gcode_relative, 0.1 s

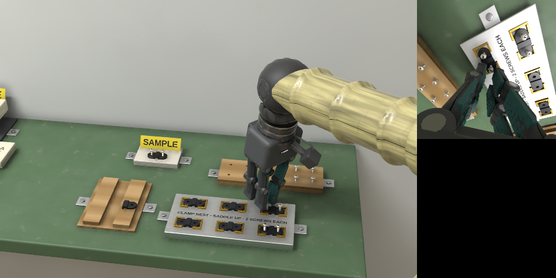R 857 -78 846, 8 15 -99, -88 47 0, 13. Camera -5 -358 1533, 77 34 -54, 41 -91 0

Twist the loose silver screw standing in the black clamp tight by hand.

G91 G1 X-3.0 Y0.7 Z0.4 A0.0 B0.0 C10.3 S12.8
